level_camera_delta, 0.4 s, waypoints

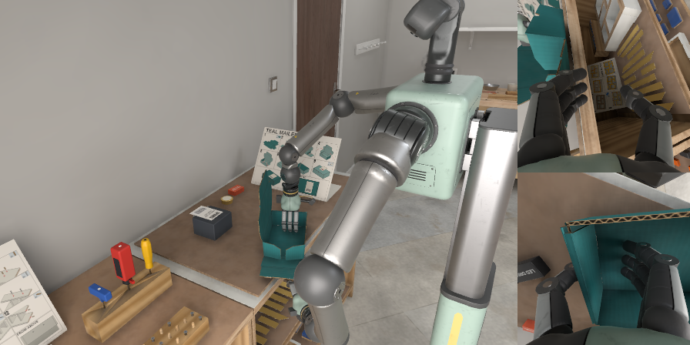R 107 800 1301, 3 99 10, -17 11 -98, 52, tips 0 -35 145, 23 36 147, 0 35 147, -23 34 147. L 99 868 960, -16 35 92, 7 94 -34, 50, tips 0 35 145, 23 -33 146, 0 -33 147, -23 -33 146. Base. Camera 1654, -1 40 92, 100 3 0

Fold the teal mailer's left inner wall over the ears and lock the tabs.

R501509503503501499501t500500500i500502500m500501501r500503500 L494443510491505500501t500500500i500500500m500500500r500499500 B500500500
